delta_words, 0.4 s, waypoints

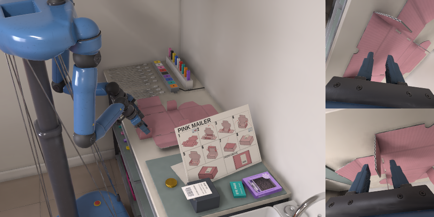R -118 1168 1614, 52 84 16, -30 0 95, 46. L -182 1152 1751, 49 85 20, 64 -51 57, 30. Base. Camera 1238, -1 54 84, 100 2 0

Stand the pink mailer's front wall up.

R right 6 down 32 away 4 tipaway 4 tipright 9 L left 3 down 4 near 13 tipaway 10 cw 17 tipright 2 B500500500
